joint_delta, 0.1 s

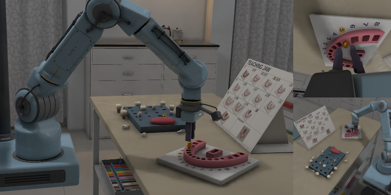R joints 48 35 33 105 -40 55 -155, 510 -206 82, 0 -1 -100, 66 75 0, 19. Torso joints 522. Base. Camera 41 -1372 494, 26 94 -23, 96 -26 3

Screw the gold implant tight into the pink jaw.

R499503498502499495504500 B500500500
